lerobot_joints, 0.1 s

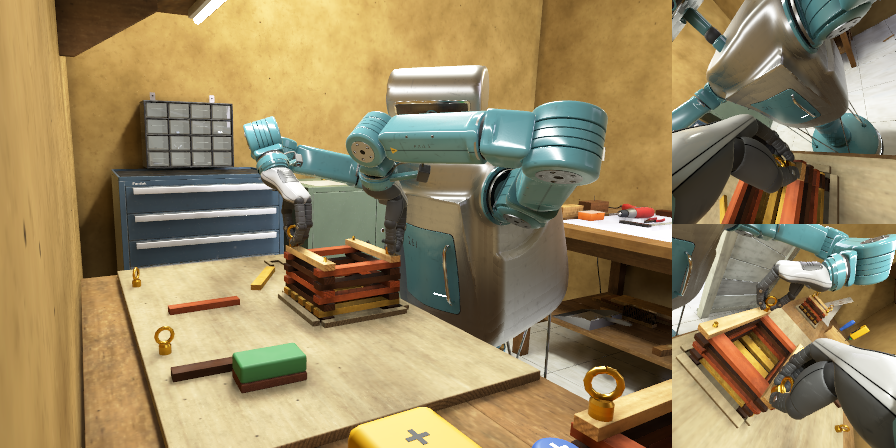R joints 119 24 -85 92 119 -67 -31, 507 9 140, 1 -1 -100, -13 99 -1, 10, tips 15 35 123, 21 60 124, 4 61 124. L joints 138 50 -106 118 147 -78 -76, 371 151 140, 0 0 -100, 73 69 0, 9, tips 17 -37 124, 22 -59 125, 3 -61 126. Torso joints 133. Base. Camera 878 891 338, -46 -87 -18, -89 46 1
{"right_j1.pos": 119.2, "right_j2.pos": 23.9, "right_j3.pos": -85.3, "right_j4.pos": 91.6, "right_j5.pos": 118.6, "right_j6.pos": -66.9, "right_j7.pos": -30.8, "right_grip.pos": 11, "right_thumb_x.pos": 15.0, "right_thumb_y.pos": 35.2, "right_thumb_z.pos": 123.2, "right_index_x.pos": 21.2, "right_index_y.pos": 59.6, "right_index_z.pos": 124.1, "right_middle_x.pos": 4.4, "right_middle_y.pos": 61.1, "right_middle_z.pos": 124.2, "left_j1.pos": 138.4, "left_j2.pos": 50.1, "left_j3.pos": -105.5, "left_j4.pos": 118.4, "left_j5.pos": 147.0, "left_j6.pos": -77.6, "left_j7.pos": -75.9, "left_grip.pos": 9, "left_thumb_x.pos": 16.9, "left_thumb_y.pos": -36.6, "left_thumb_z.pos": 123.7, "left_index_x.pos": 21.6, "left_index_y.pos": -59.5, "left_index_z.pos": 124.9, "left_middle_x.pos": 3.4, "left_middle_y.pos": -61.2, "left_middle_z.pos": 125.8, "t1.pos": 132.8, "forward.pos": 0.0, "left.pos": 0.0, "turn_left.pos": 0.0}

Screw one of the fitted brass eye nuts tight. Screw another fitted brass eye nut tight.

{"right_j1.pos": 124.9, "right_j2.pos": 27.5, "right_j3.pos": -91.1, "right_j4.pos": 102.1, "right_j5.pos": 107.3, "right_j6.pos": -56.6, "right_j7.pos": -2.0, "right_grip.pos": 0, "right_thumb_x.pos": 16.3, "right_thumb_y.pos": 45.9, "right_thumb_z.pos": 119.6, "right_index_x.pos": 20.6, "right_index_y.pos": 53.7, "right_index_z.pos": 122.2, "right_middle_x.pos": 4.5, "right_middle_y.pos": 59.3, "right_middle_z.pos": 123.2, "left_j1.pos": 134.3, "left_j2.pos": 42.9, "left_j3.pos": -101.8, "left_j4.pos": 113.4, "left_j5.pos": 147.4, "left_j6.pos": -88.5, "left_j7.pos": -90.1, "left_grip.pos": 0, "left_thumb_x.pos": 15.3, "left_thumb_y.pos": -43.1, "left_thumb_z.pos": 121.7, "left_index_x.pos": 20.6, "left_index_y.pos": -53.7, "left_index_z.pos": 122.9, "left_middle_x.pos": 4.2, "left_middle_y.pos": -56.0, "left_middle_z.pos": 124.0, "t1.pos": 133.5, "forward.pos": 0.0, "left.pos": 0.1, "turn_left.pos": 0.0}
